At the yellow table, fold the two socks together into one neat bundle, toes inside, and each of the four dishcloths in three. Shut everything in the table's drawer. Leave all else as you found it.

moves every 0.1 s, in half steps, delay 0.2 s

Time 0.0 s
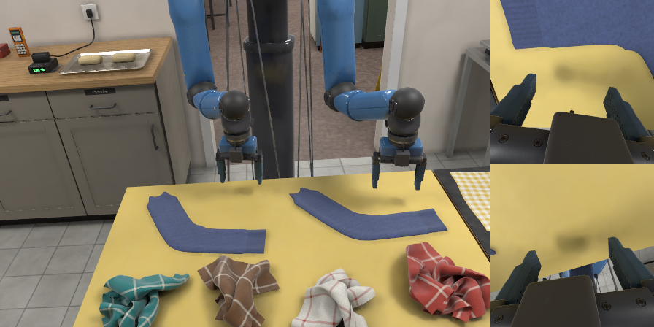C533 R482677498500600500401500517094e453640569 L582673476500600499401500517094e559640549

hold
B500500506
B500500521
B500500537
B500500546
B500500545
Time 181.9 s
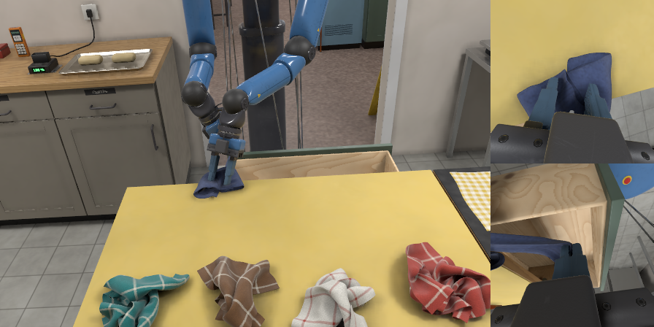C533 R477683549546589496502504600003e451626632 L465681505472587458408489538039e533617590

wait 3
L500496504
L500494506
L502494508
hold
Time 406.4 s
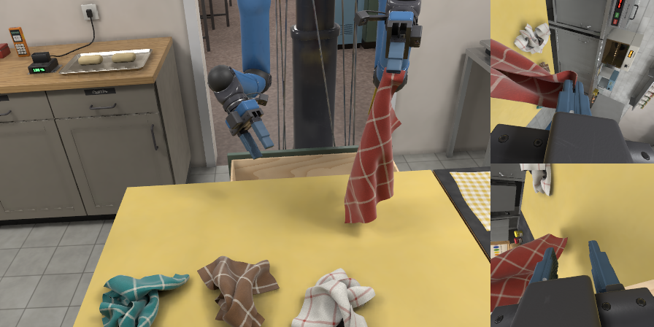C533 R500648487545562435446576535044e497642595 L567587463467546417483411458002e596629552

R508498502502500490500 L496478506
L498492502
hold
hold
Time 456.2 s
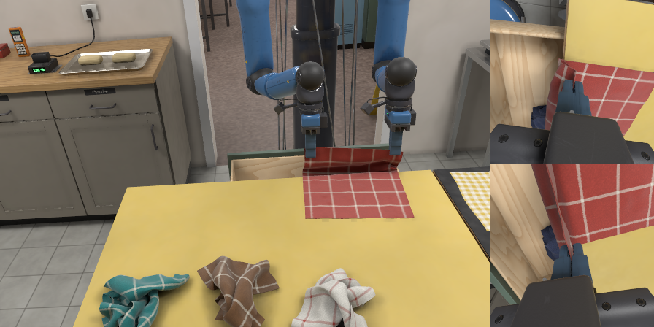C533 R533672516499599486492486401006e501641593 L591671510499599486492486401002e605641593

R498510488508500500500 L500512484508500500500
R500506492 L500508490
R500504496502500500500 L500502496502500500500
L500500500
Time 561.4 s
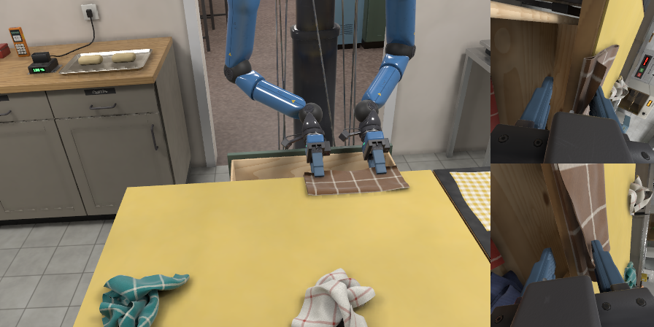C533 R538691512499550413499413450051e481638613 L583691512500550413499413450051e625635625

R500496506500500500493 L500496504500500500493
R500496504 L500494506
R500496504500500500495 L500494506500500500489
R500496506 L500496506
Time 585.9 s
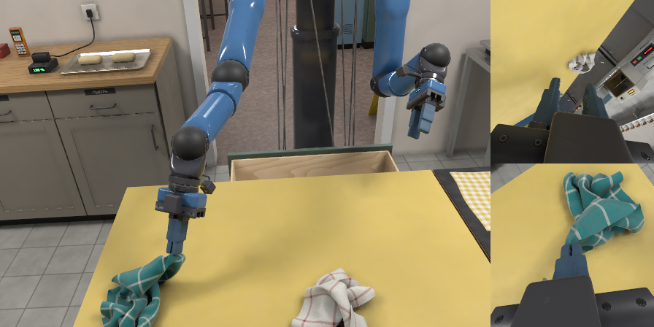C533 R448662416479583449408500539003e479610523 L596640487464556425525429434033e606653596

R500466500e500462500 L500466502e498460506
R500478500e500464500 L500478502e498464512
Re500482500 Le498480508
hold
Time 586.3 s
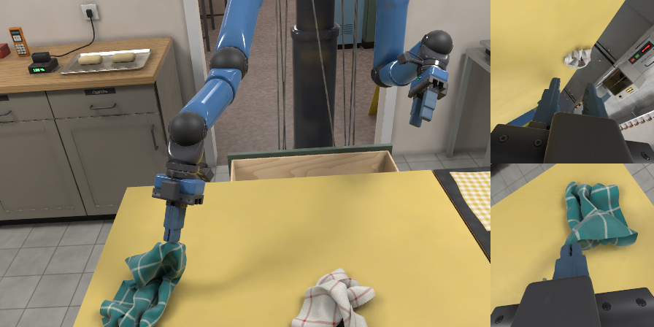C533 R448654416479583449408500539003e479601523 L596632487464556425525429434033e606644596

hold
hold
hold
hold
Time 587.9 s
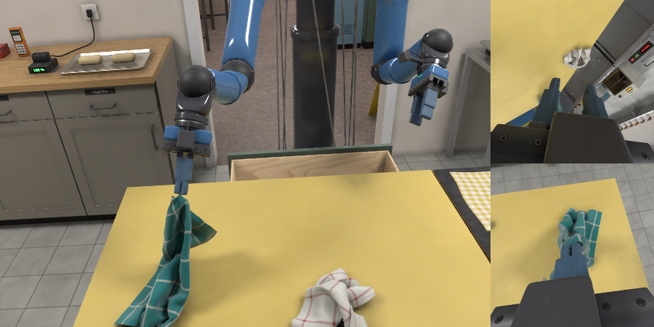C533 R456629427482575437402478501002e483616536 L596632487464556425525429434033e606642597

R532444528494470520500
R534446528494470520500
R536446528492470520500
R538446528492470520500
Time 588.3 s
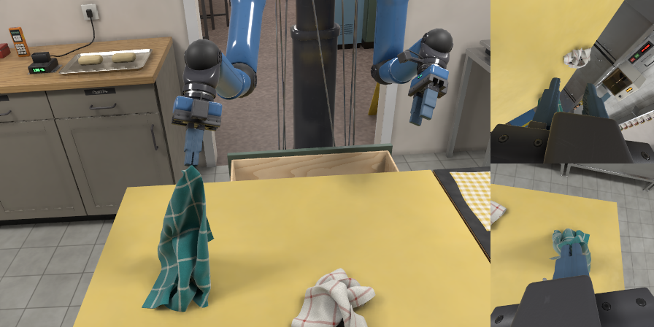C533 R462618433486571431408466483002e485618539 L596632487464556425525429434033e606642597

R542446528492470520500
R544446528492470520500
R548446528492470520500
R550448528492470520500
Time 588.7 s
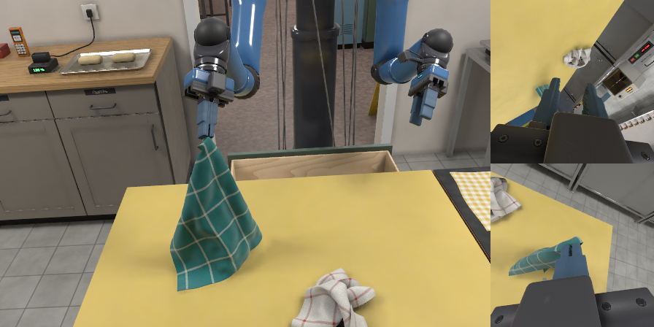C533 R472604440493564424422449464002e487621542 L596632487464556425525429434033e606642597

R550450528492470520500
R552454526490470518500
R552456526490472518500
R552460526492472518500
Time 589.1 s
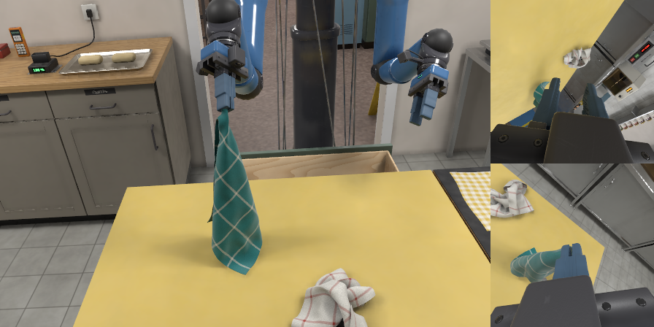C533 R482594445500559419439437453002e489622542 L596632487464556425525429434033e606642597

R552466526492472518500
R550470526492474516500
R550474524492476516500
R550480522492476514500
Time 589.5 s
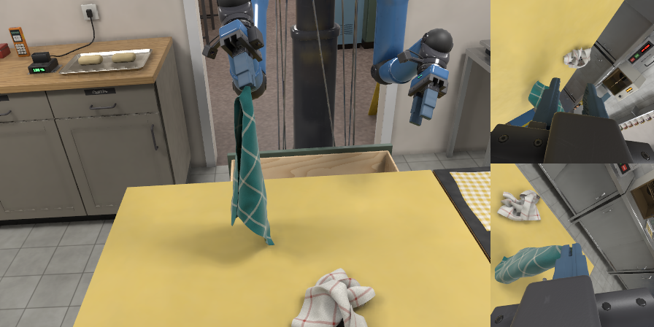C533 R494586451510554417459426447002e492622542 L596632487464556425525429434033e606642597

R548482522492476514500
R548484522492478514500
R546484522490478514500
R548484520490478512500
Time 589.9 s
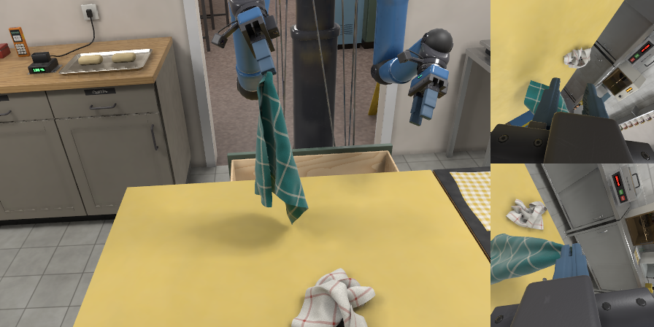C533 R505582456519551416478419446002e495622542 L596632487464556425525429434033e606642597

R548484520490480512500
R546486520490480512500
R546488520490480512500
R548488518492482512500
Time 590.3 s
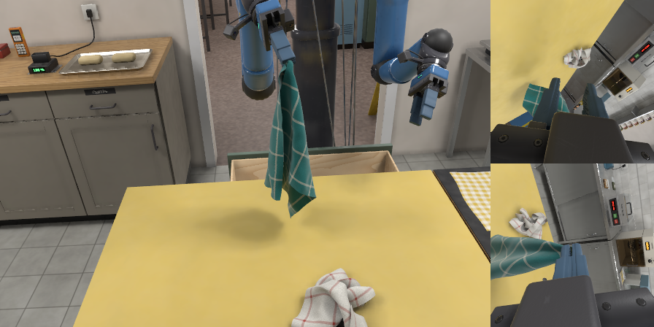C533 R516578461529547416496413451002e499623543 L596632487464556425525429434033e606642597

R548490518492482510500
R548492518490482510500
R548494518490482510500
R546494516490484508500
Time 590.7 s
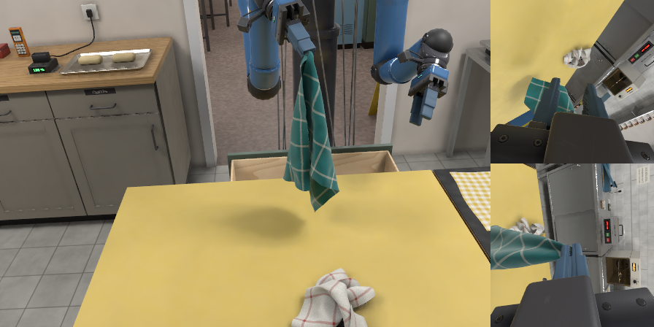C533 R526576464535544418509411456002e502624544 L596632487464556425525429434033e606642597

R536496512492488506500
R524498508494492504500
R512500504
hold
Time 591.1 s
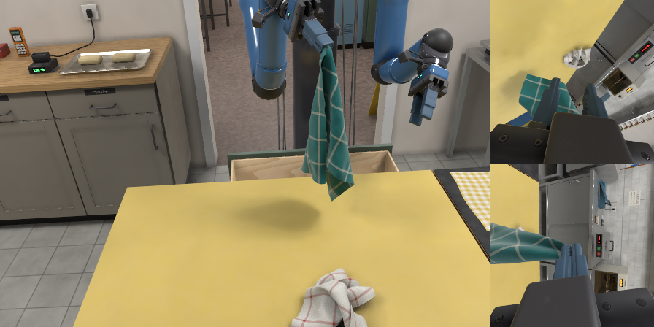C533 R535575467541541419518409463002e506625546 L596632487464556425525429434033e606642597

hold
hold
hold
hold
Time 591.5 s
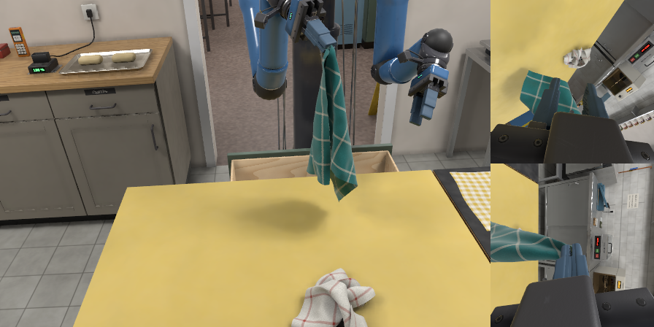C533 R536576467542541419519409464002e506625546 L596632487464556425525429434033e606642597

hold
hold
hold
hold
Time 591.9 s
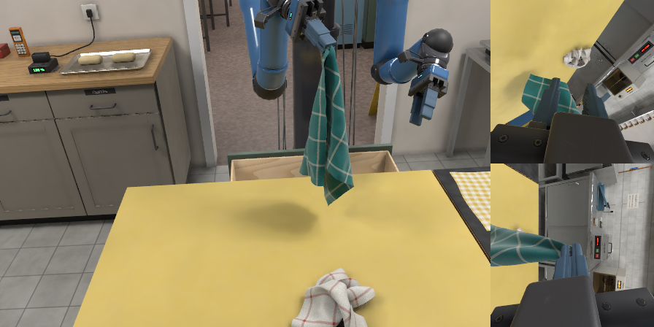C533 R536576467542541419519409464002e506625546 L596632487464556425525429434033e606642597

hold
hold
hold
hold
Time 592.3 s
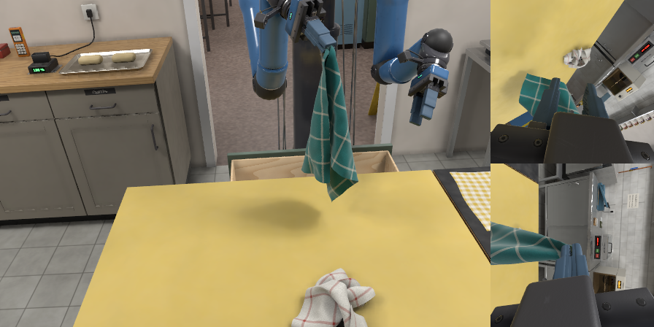C533 R536576467542541419519409464002e506625546 L596632487464556425525429434033e606642597

hold
hold
hold
hold
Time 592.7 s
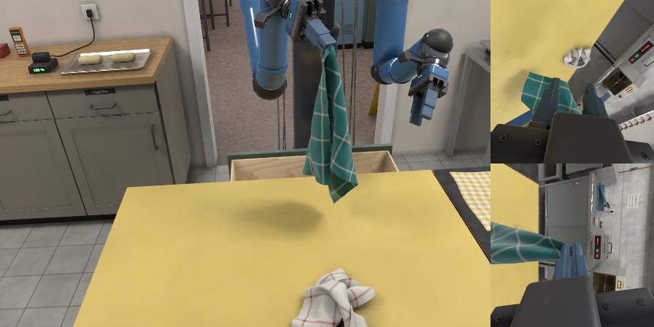C533 R536576467542541419519409464002e506625546 L596632487464556425525429434033e606642597

hold
hold
hold
hold
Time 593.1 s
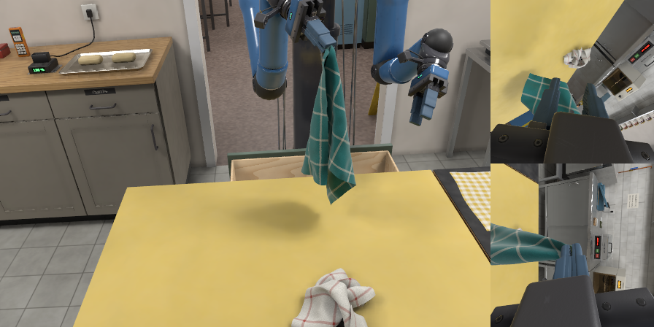C533 R536576467542541419519409464002e506625546 L596632487464556425525429434033e606642597

hold
hold
hold
hold
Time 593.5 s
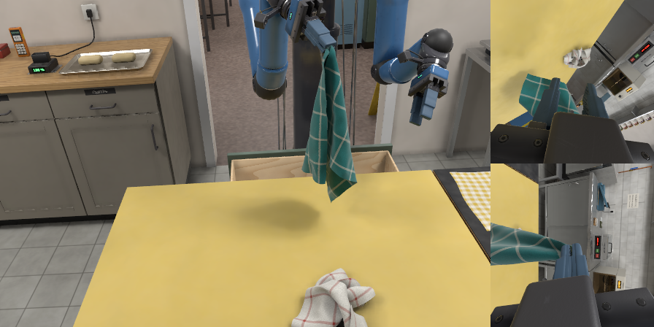C533 R536576467542541419519409464002e506625546 L596632487464556425525429434033e606642597

hold
hold
hold
hold
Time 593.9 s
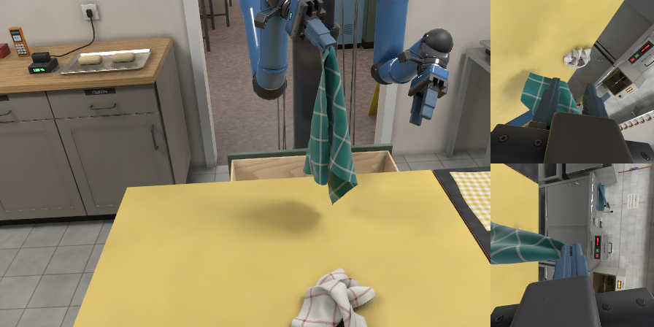C533 R536576467542541419519409464002e506625546 L596632487464556425525429434033e606642597

hold
hold
hold
hold
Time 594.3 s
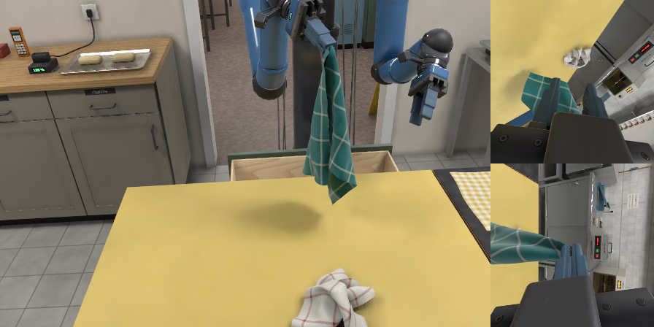C533 R536576467542541419519409464002e506625546 L596632487464556425525429434033e606642597

hold
hold
hold
hold
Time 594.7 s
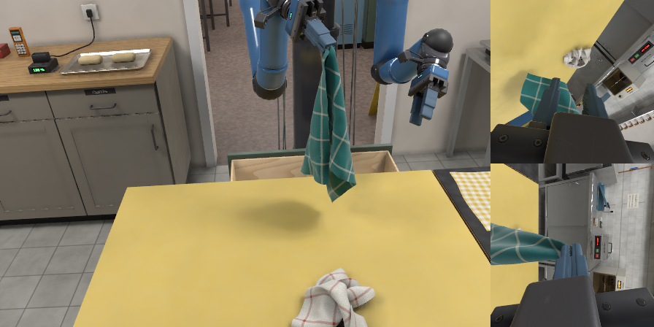C533 R536576467542541419519409464002e506625546 L596632487464556425525429434033e606642597

hold
hold
hold
hold
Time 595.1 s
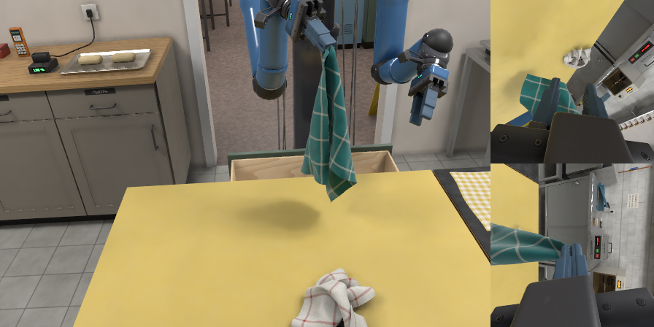C533 R536576467542541419519409464002e506625546 L596632487464556425525429434033e606642597

hold
hold
hold
hold
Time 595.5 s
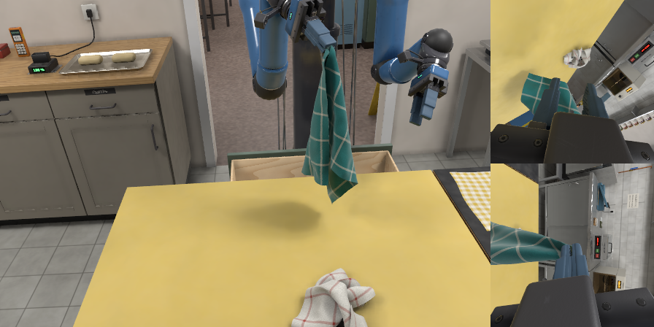C533 R536576467542541419519409464002e506625546 L596632487464556425525429434033e606642597

hold
hold
L496498494504504506500
L490498488508508514500
L484498480512510520500
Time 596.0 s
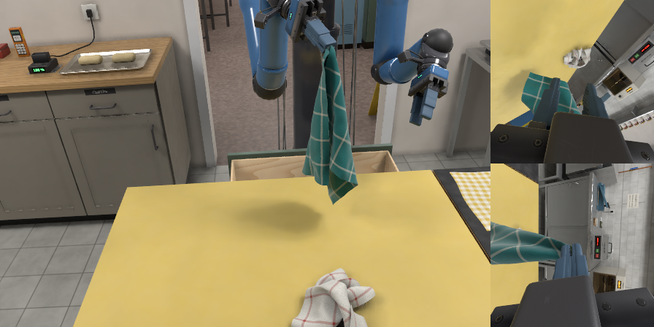C533 R536576468542541419519409464002e506625546 L595632486462556427526430433033e606642596

L482496476516514522500
L480494474516516524500
L480494474516516526500
R500498502 L480496476516516526500
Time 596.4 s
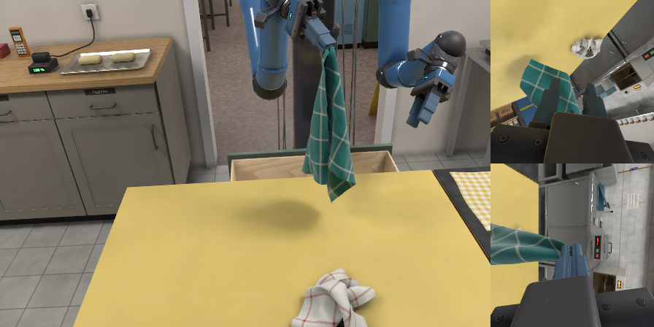C533 R536576467542541419519409464002e506625546 L592631482449557436529441425033e608641587

L478494478516516526500
L478494476516518524500
L480496474516516524500
L480496476516516526500
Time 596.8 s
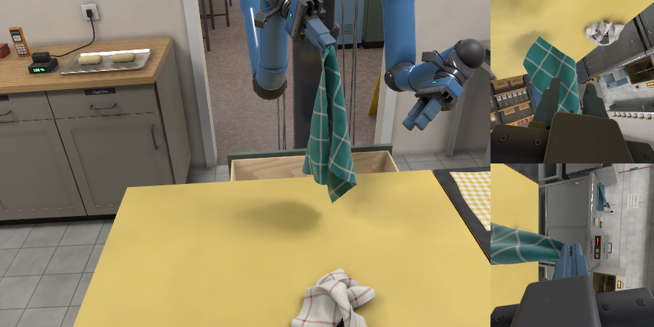C533 R536575468542541419519409464002e506625546 L586630476428551452528459413033e612638572

L480494476516516526500
L480494476516516524500
L480496476516516524500
L480496476516516526500
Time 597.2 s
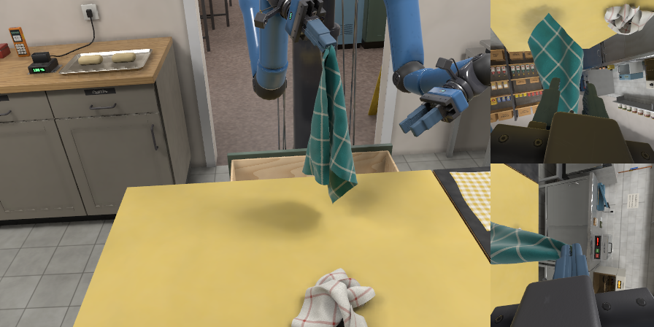C533 R536575468542541419519409464002e506625546 L582629471416542466524473407033e614635564

L480494476516516524500
L478494474516516524500
L480496476516514524500
L484496482512512520500
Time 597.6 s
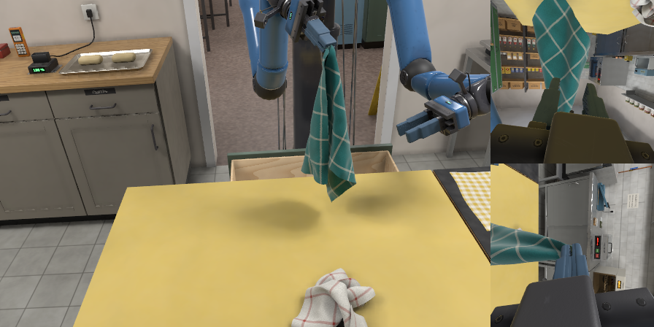C533 R536575468542541419519409464002e506625546 L577628465405527484514492401033e616628550

L490496488508508512500
L496496494504504506500
L498498500
hold
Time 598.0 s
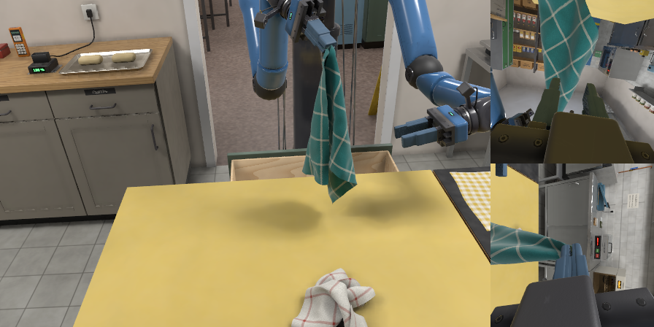C533 R536576467542541419519409464002e506625546 L575628461402517492508500400033e617624545

hold
R500500500504504494500
R498500500508510488500
R498498500510516482500
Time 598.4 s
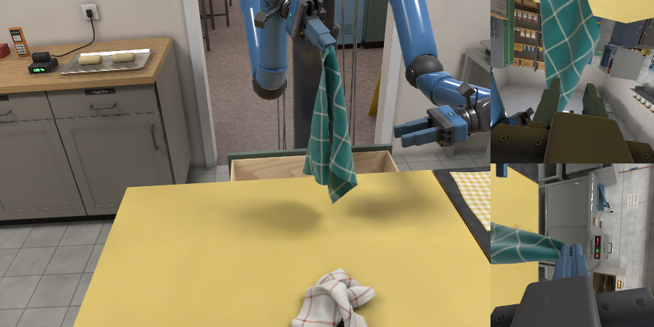C533 R536575468542541419518409464002e506625546 L574628462402517493508500400033e617624544

R500498500512520478500
R500498498512522476500
R498498498512522476500
R498500500514522476500
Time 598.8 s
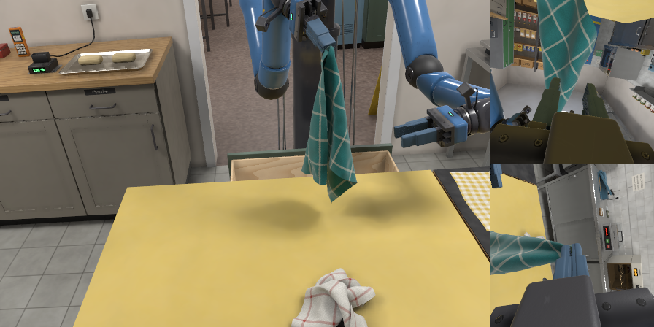C533 R536575467537542417496411454002e508625546 L574628462402517492508500400033e617624544

R498500500514520474500
R500500500512520474500
R498500500512520474500
R498498500512520474500
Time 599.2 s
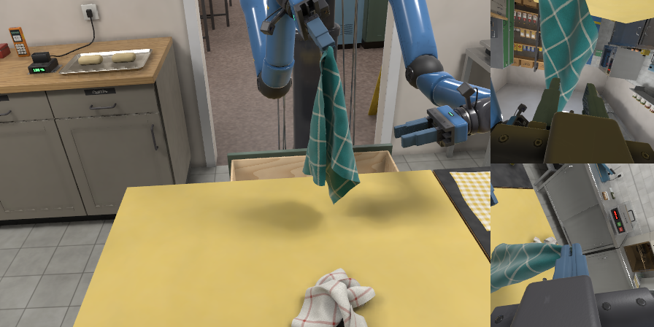C533 R535576467531543415472419448002e510624546 L574628462402517492508500400033e617624544

R498498498512520474500
R500500498512520474500
R500500500512520474500
R498500500512520474500
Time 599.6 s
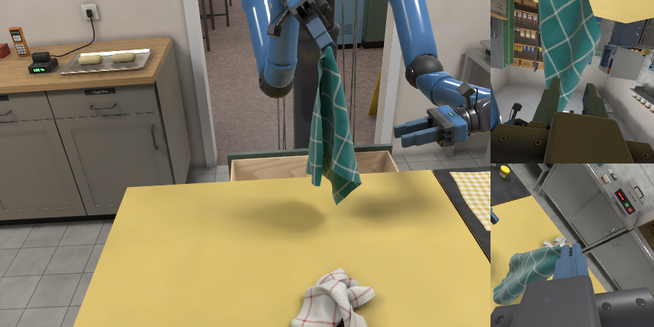C533 R535575467527545415448432448002e512623545 L574628462402517492508500400033e617624544

R498498498510520474500
R498498500508518472500
R498500500508518472500
R498500500508518472500
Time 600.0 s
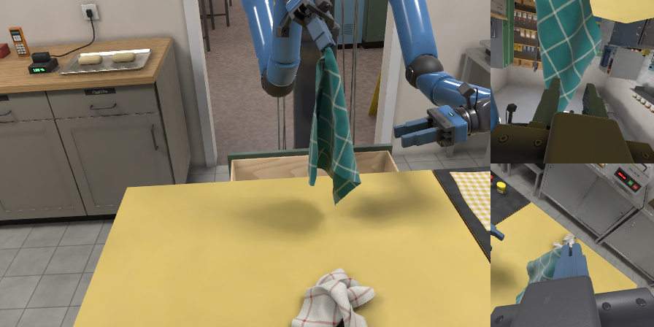C533 R535575466524547415430447451002e513623544 L574628462402517492508500400033e617624544

R500498500508518472500
R500498500508520472500
R498500498508520474500
R498500500508520474500
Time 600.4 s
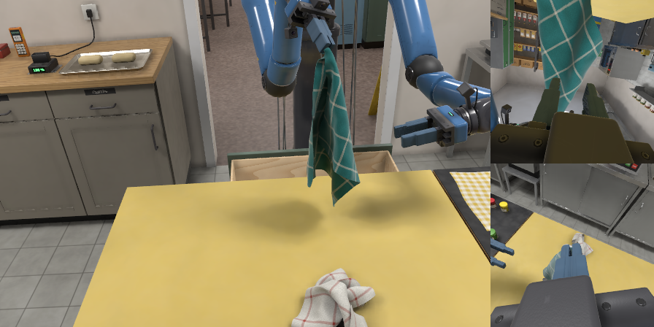C533 R534575466522547414415467460002e513623544 L574628462402517492508500400033e617624544

R498498500508520472500
R498498500506520472500
R498500500506520472500
R500500500506522474500
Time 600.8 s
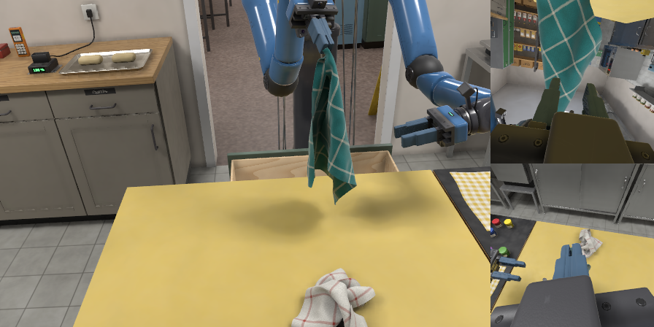C533 R534575466519547414404488473002e514622544 L574628462402517492508500400033e617624544

R500500498506522474500
R498500498506522472500
R498498500506520472500
R498498500506520474500
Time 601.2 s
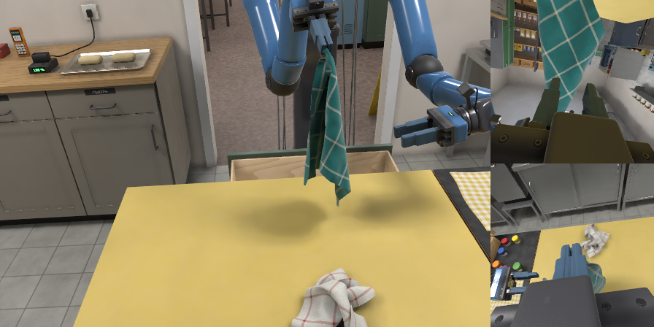C533 R534576465514548413401510489002e516622544 L574628462402517492508500400033e617624544

R498500498506522474500
R500500500504524474500
R500498500504522474500
R500498500504516478500
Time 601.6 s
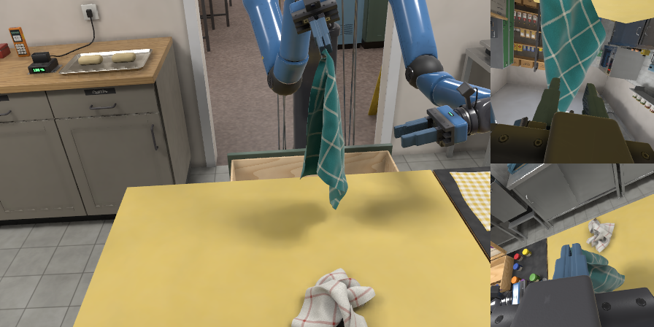C533 R533576465510549413405530506002e517621544 L574628462402517492508500400033e617624544

R498498500502512486500
hold
R500500500500502498500
hold
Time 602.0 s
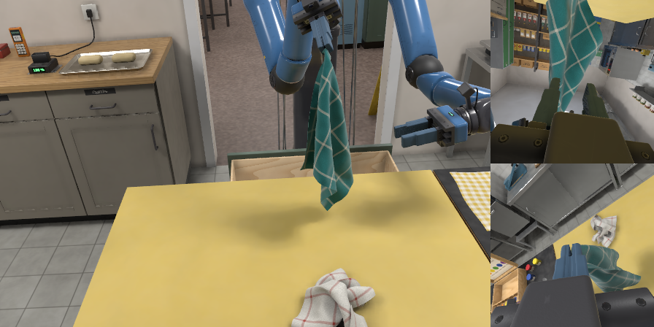C533 R533575465506550413411543518002e519621543 L574628462402517492508500400033e617624544

hold
hold
hold
R500498502
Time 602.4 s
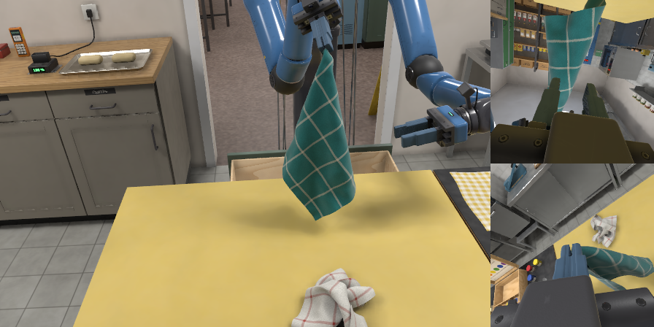C533 R533575465506550413412543518002e519621544 L574628462402517492508500400033e617624544

hold
R498498502
hold
hold
